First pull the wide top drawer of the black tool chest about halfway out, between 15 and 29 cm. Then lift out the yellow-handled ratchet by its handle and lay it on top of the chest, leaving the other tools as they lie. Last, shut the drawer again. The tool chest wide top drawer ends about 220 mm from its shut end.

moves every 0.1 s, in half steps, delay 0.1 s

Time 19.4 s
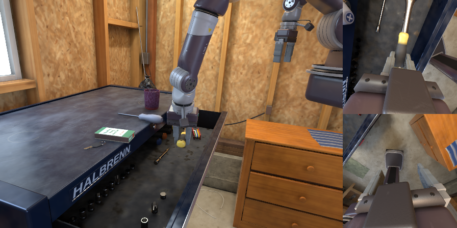C517 R624512496500600500577500564094e661414453 L512571422504596527598500483029e538450398

L482384492501476498500
L462402500501466498500
L439424509501454498500
L423458519500448500500
L416488525502446501500
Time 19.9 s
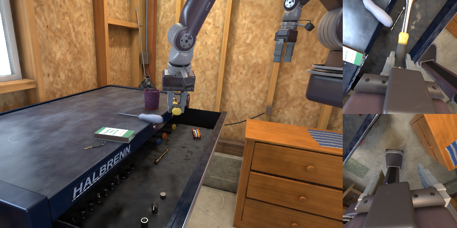C517 R624512496500600500577500564094e661414453 L504547421497596527599500510029e543436396

L412504527502446501500
L410508527502446501500
L413510526503446504500
L413510526503448504500
L416516525503450504500
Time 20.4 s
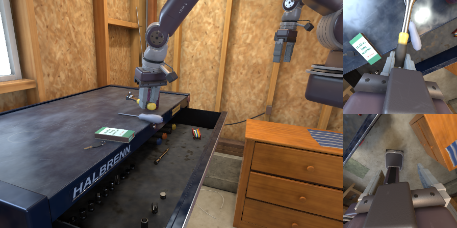C517 R623512496500600500577500564094e661414453 L479548429485597522581499559029e536445402

L423528524503456504500
L445548519503472504500
L466560511503488504500
L481554507
L491538505
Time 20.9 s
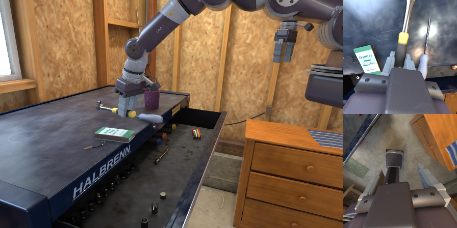C517 R623512496500600500577500564094e661414453 L461560434479597516558499582029e528465407

L499524502
L502514501501500503500
L503510499
L503508499
hold
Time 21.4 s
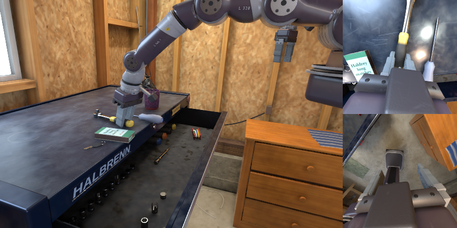C517 R624512496500600500577500564094e662414453 L460567435478596516557499582029e527472407

hold
hold
L503502499498500499527
L503500499
L503498499
